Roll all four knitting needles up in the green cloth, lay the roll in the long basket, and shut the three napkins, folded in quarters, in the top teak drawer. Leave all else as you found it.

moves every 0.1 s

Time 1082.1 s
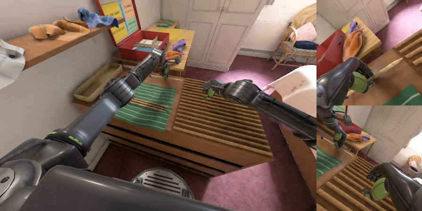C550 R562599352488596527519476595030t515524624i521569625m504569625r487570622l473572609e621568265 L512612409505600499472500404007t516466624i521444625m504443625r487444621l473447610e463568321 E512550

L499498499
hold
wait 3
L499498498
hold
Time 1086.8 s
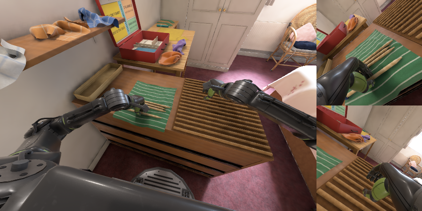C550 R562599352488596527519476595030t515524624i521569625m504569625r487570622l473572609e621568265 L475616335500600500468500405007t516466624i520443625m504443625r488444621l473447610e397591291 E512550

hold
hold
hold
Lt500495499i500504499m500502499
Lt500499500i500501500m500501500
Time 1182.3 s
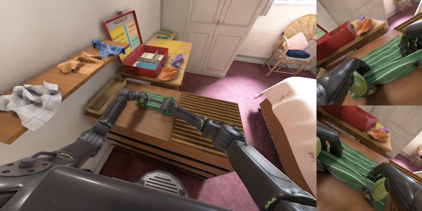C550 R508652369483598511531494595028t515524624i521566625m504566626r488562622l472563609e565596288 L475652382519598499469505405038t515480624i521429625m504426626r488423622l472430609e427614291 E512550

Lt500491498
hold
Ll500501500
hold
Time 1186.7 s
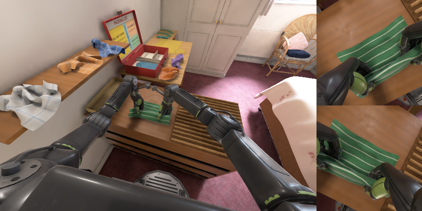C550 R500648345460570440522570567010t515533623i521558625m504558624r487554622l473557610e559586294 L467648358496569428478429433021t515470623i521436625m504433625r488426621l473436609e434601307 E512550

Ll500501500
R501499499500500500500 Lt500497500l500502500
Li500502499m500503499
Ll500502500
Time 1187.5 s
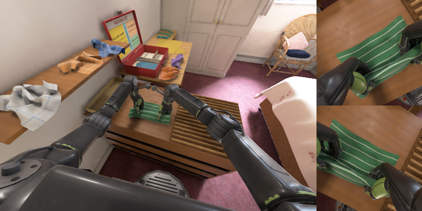C550 R500648345460569440522571567010t515533623i521558625m504558624r487554622l473557610e558586294 L467648358496570428478429433017t515468623i521439624m504434625r488426621l473439609e434601307 E512550

R502498502502500499500t500503500 L501498501i500500501
R502498503503500499500t500501500i500501500m500501500r500503500l500502500e501493503 L501498502502500499500t500499500i500499501r500501501l500499500
R503498504503500499500t500498501i500505501m500505501r500508500l500506500e502492504 L502498503503500499500t500505501i500495501m500498500r500503501l499493500
R503498505503500499500t500489501i500513501m500513501r500517500l500515500e501493503 L502498504504500499500t500510501i500490500m500493500r500502500l499487500
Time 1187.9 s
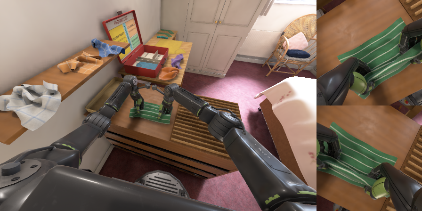C550 R501648348461572443523568570015t515532624i521561625m504562625r487560622l473561610e559584295 L468648359497572431477432430021t515471624i521435625m504434625r488427622l472434609e434601307 E512550

R502498505504500499500t500495501i500506501m500506501r500509500l501506499e501495502 L502498504504500499500t500507501i500494500m500496500r500503500l500492500
R502497505505500499500t500491500i500509500m500509500r500510500l501508499e502494502 L502497504504500499500t500507500i500493500m500495500r500499500l500493500
R503496505505500498500t500497500i500502500m500502500r500503500l500505499e503493502 L503496505505500498500m500496500r500498500l500496500
R503495506506501498500t500494500i500506500m500506500r500506500l499509500e505494502 L503495507507500498500t500504500i500496500m500496500r500497500l500496500
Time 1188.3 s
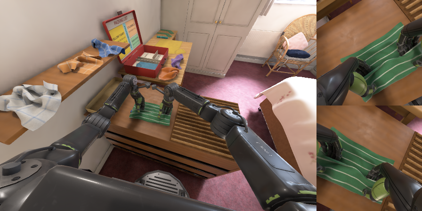C550 R502647351463577448524562575033t515523625i521571626m504571625r487571622l473572609e561582296 L469648362499577436475438426037t515479624i521427625m504427625r488427622l472425609e433601306 E512550

R503495507508501498500t500497500i500503500m500503500r500503500l499505500e507494502 L503495507508499498500t500503500i500497500m500497500r500497500l500497500
R504495507508500497500t500496500i500504500m500504500r500504500l499504500 L503494507508499497500
R504494507508500497500t500497500i500503500r500503500l500503500 L503495507508500497500t500502500m500498500r500498500l500498500
R504495508509500498500m500502500 L504495509509500497500m500499500l500499500
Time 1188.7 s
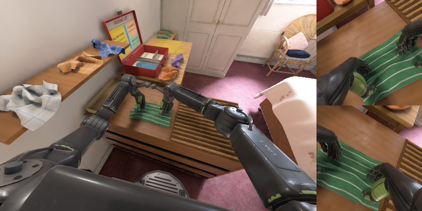C550 R504646355466584458527551581042t515519625i521575626m504575626r487576622l473578609e564579297 L470646366502584446473448419042t515482624i521425625m504424625r488424622l472422609e432603305 E512550

R504495510509500498500t500498500r500502500l500502500 L505495511509500497500t500502500i500499500m500499500r500499500l500499500
R504495511509500497500m500501500 L505495511509500497500
R504495511509500497500t500498500i500501500m500501500l500501500 L505494511509500497500i500498500m500499500r500499500l500499500
R504494509510500497500 L503494509510500497500l500499500
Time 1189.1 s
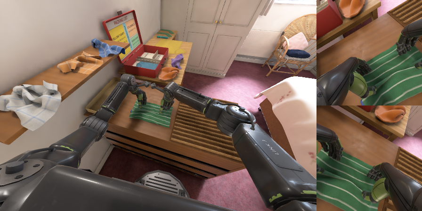C550 R505644360470591470529538588045t515517625i521576626m504577626r487577622l473580609e565578297 L472644372506590458471461412045t515483624i521423625m504423625r488423622l472421609e431604304 E512550

R503493505510500497500t500498500i500503500m500502500r500502500l500502500 L502494506510500497500t500502500i500498500m500498500r500498500l500498500
R502491502511500497500t500498500 L502491502511500497500r500498500l500498500
R501489499511500496500t500497500i500503500m500503500r500503500l500503500 L501487499512500497500t500503500i500497500m500497500r500497500l500497500
R500486497511500496500 L500485498512500496500
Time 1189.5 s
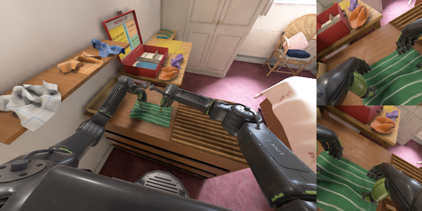C550 R506641362475596486531522593050t515514625i521580626m504579626r487580622l473582609e569577297 L473641374511596474469478407050t514486624i521420625m504420625r488420622l473418609e427607299 E512550

R500483498512500496500t500497500i500503500m500503500r500503500l500503500e509491501 L500483498512500496500t500503500i500497500m500497500r500497500l500497500
R500484498512500497500 L500484498511500496500
R500488497511500496500t500497500i500503500m500503500r500503500l500503500 L500487497511500496500t501504500i500497500m500497500r500497500l500497500
R499492493511500496500 L499492493511500496500
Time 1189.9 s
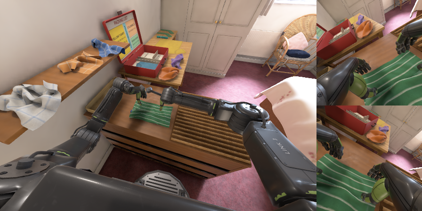C550 R506635362481598503532503595057t515511625i521583626m504583626r487583622l473586609e573574297 L473635374517598491468497405057t515489624i521417625m504417625r488417622l472414609e422610293 E512550

R497494489511500496500t500496500i500503500m500503500r500504500l500503500 L497494489512500496500t500504500i500497500m500497500r500496500l500497500
R495496482511500496500 L495496483512500496500t500502500
R494497478511499496500t501496500i500503500m500504500r500504500l500503500 L494496479511500497500t500503500i500497500m500496500r500496500l500497500
R494498477510499497500l500501500e499504499 L494497477509500497500r500498500
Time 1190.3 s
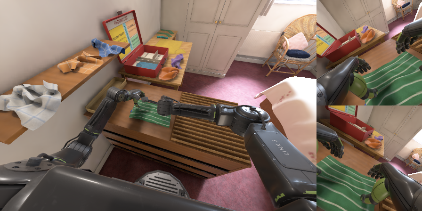C550 R504633355487597520531485594064t515507625i522586626m504586626r487587622l473590609e574576296 L471633367522597508469515406063t515492624i521414625m504414625r488413622l472410609e416615281 E512550

R494499479508500498500t500498500i499502500l500501500e498503499 L495498478508500497500t500502500i500497500r500498500
R494502482506500498500 L494502482506500498500
R495506484504500498500t500499500i500502500m500501500r501501500l500501500 L495506485505500499500t500502500m500499500r500499500l500498499
R497509486503500499500 L497509487504500499500r500499500
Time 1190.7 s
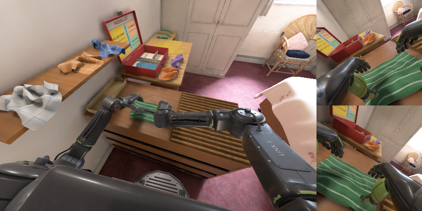C550 R502635349490595528530476592067t515506625i521588626m504588626r488589622l473590609e573579296 L468635360525595517470524408067t515494624i522412625m504412625r488411622l473412609e411618270 E512550

R497512487503500499500t500498500m500502500r500502500l500501500 L497512487503500499500t500502500i499499500m500498500r500499500l499497499
R497512489503500499500r500501500 L497511489502500499500r500499500l499496499
R498509492 L498509491i500499500m500499500
R499505495501500500500 L499505495501500500500
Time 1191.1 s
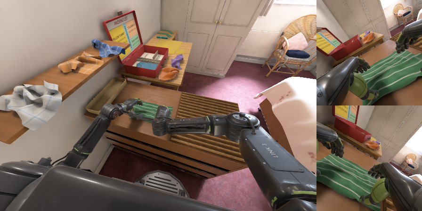C550 R500640345490594531530473591070t515504625i521589626m504589626r488590622l473591608e572583294 L467640356526595519470527409070t515496624i521411625m504411625r488411622l472409609e409619262 E512550

hold
L501499499
hold
Rt500499500i500502500 L501499499
R501502498498500501500t500504500i500499500m500499500 L500502497498500501500
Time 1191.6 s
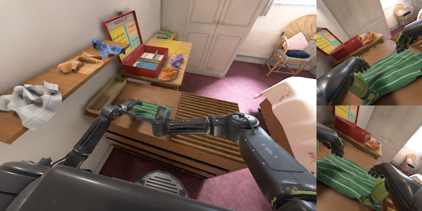C550 R500640345490594531530473591071t515504625i521590626m504589626r488590622l473591608e572583294 L467640356526595519470527409070t515496624i521411625m504411625r488410622l472408608e409619262 E512550

R500506497496500501500t500501500i500499500e499499501 L500506496496500501500t500499500i500501500m500501500l500501500
R500509496495500502500t500503500 L500509496494500502500
R499510496494500502500t500499500r500499500l500499500 L499511495494500502500r500501500
R500511496493500502500 L499511496494500502500l500501501
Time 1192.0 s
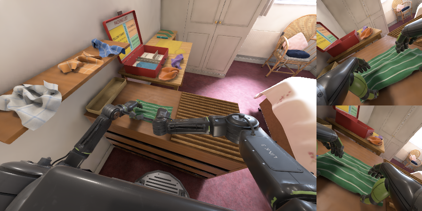C550 R500645343488597523531481593068t515506625i521588626m504589626r488589622l473590609e572584294 L466645354524596511469519407068t515495624i521412625m504411625r488411622l473410608e409619263 E512550

R500510497494500502500i500501500 L499510497494500502500
R501509499495500502500t500504500i500499500m500499500 L500508498495500502500l500501500
R501507500496500502500t500501500r500499500 L501507499496500502500t500499500i500501500
R501507500497500501500t500503500 L501507500497500501500m500501500l500499500
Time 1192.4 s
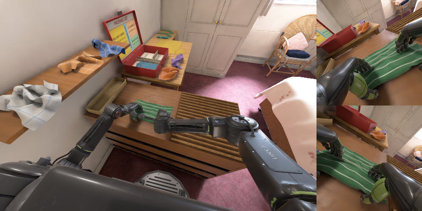C550 R500648343485598517531489594066t515507625i521588626m504588626r488589622l473590608e572586293 L466649354521598505469511406068t515495624i521412625m504411625r488411622l473411609e410619265 E512550

R501506500497500501500t500499500l500498501 L501506500497500501500r500503500l500501500
R500505499l500499501 L501505500497500501500r500501500l500500501
R501503500498500501500 L501504500
R501502500 Ll500500501
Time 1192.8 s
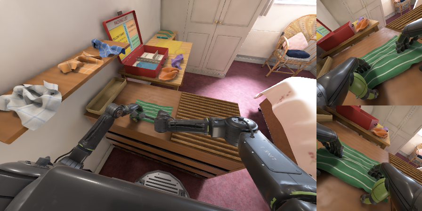C550 R500651343484598512531493595066t515507625i521588626m504588626r488588622l473589609e572587293 L466652354520598501469507405067t515494624i521412625m504412625r488412622l473410609e411619266 E512550

Rl500501500 Ll500500501
hold
hold
Ll500499500
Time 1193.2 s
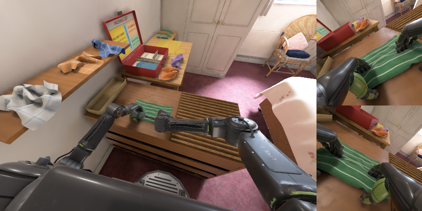C550 R500652343484598512531493595066t515507625i521587626m504588626r488588622l473590609e572587293 L466652354520598501469507405067t515494624i521412625m504412625r488412622l473411609e411619266 E512550

Ri500501500r500495500l500495500 Lt500497500i500502500r500506500l500505500
R501499500t500505500i500498500m500498500 L501499500t500493500i500504500m500502500
R501499501 L501499501t500499500i500501500m500501500l500504500
R502498502t500506500i500497500m500498500r500498500 L501498502t500495500i500503500m500503500r500503500l500503500
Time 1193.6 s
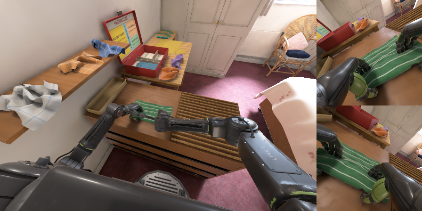C550 R500652343484598512531493595061t515510625i521586626m504586626r488584622l473585609e572587293 L466652354520598501469507405061t515490624i521415625m504413625r488418622l473416609e411619267 E512550

R501498502t500505500i500497500m500497500r500497500l500498500 L501498502t500493500i500505500m500503500r500503500
R501499502t500505500i500496500m500496500r500496500l500497500 L502498502m500503500
R501499502t500504499r500496500l500496500 L502499502t500493500i500504500m500503500r500503500l499503500
R502499502t500505499i500496499m500496499r500495500l500496500 L501499502500500500500i500503500m500503500r500504500l500504500
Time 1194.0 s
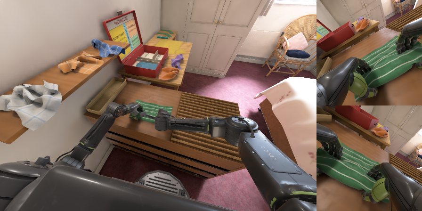C550 R500651345484598512531493595050t515517624i521582626m504582625r488580622l473581609e572587293 L467652356520598501469507405055t515489625i521420625m504417625r488420622l473418609e411619268 E512550

R502498502t500505499i500495499m500496499r500495500l500496500e499496502 L501498502t500492500l500504500
R501498502t500504500i500495500m500496500r500499500l499496500 L501499502t500491499i500502500m500502500
R501499502t500504500m500496500r500499499l499496500 L502499502r500503500l500503500
R501500501t500504500i500497500m500496500r500498499l500497500 L502499502t501491499i500502500m500502500r500501500l500503500
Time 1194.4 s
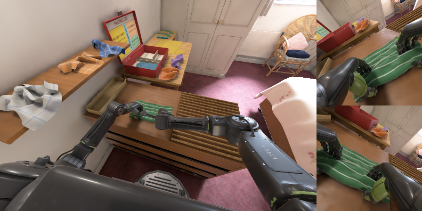C550 R501651346484598513531493595043t515520624i521577625m504579625r488577621l472576609e572586293 L467651357520598501468508405051t514487624i521422625m504419625r487420622l473421609e412619269 E512550

R501500501t500505500i500497500m500495500r500499500l500497500 L501501501i500503500l500502500
R501500501i500497500m500495500 L501502501t501492500i500503500m500503500l500502500
R501501500t500505500i500497500m500495500l500497500 Li500503500m500504500r500501500l500502500
Rt500504499i500497500m500494500r500499500l500497500 L501503499t500493500l499502500
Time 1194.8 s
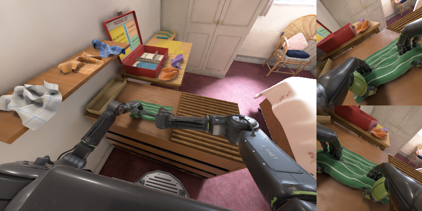C550 R501650347484598513531492595037t515523624i521573625m504577625r488577622l472573609e572585294 L467651358521598502468509405046t515483625i521425625m504419625r488419622l473424609e412619270 E512550

R501503499t500504499m500494500l500497500 Lt500493499i500502500m500505500l499502500
Rt500505499i500498500m500493500 Ll500502500
Rr500499500 Lt501493499i500502500l500502500
Rl500499500 Lm500506499
